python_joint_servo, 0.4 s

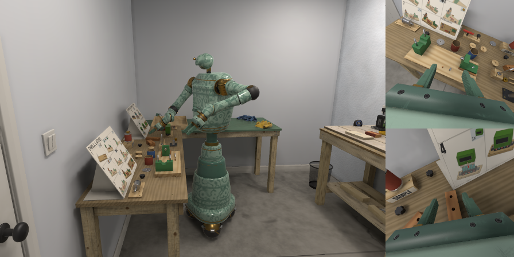R joints 37 21 -66 97 37 -132 -34, 482 -192 74, 57 -53 -63, -68 -73 0, 58. L joints 71 92 -94 124 43 -31 -119, 448 391 203, 75 -16 -64, -21 -98 0, 61. Torso joints 437. Base. Camera 1166 1778 619, -47 -85 -24, -88 48 -1
right.servo_j([0.646, 0.375, -1.155, 1.702, 0.647, -2.297, -0.589])
right.gripper.move(0.058)
left.servo_j([1.246, 1.597, -1.633, 2.163, 0.754, -0.549, -2.084])
left.gripper.move(0.061)
torso.move(0.437)
base.move(0.000, 0.000, 0.000)

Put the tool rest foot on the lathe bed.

right.servo_j([0.647, 0.368, -1.201, 1.643, 0.606, -2.217, -0.585])
